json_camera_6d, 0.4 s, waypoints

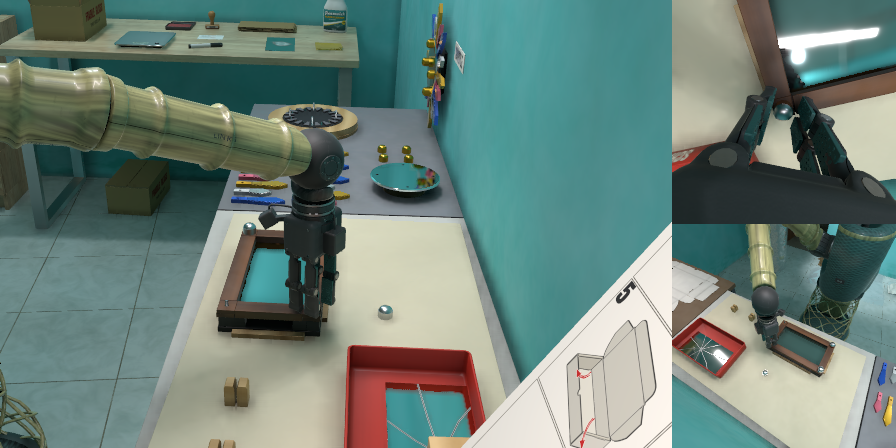R -37 113 1133, -2 89 45, 55 -37 75, 32. Base. Camera 694, 3 -89 -45
{"arm": {"position": [-0.037, 0.113, 1.133], "rotation": [-0.837, -0.267, 0.478, 0.547, -0.367, 0.752], "gripper": 0.032}, "base": [0.000, 0.000, 0.000]}

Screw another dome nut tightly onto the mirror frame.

{"arm": {"position": [-0.037, 0.113, 1.133], "rotation": [-0.952, 0.120, -0.283, -0.306, -0.438, 0.845], "gripper": 0.032}, "base": [0.000, 0.000, -0.001]}
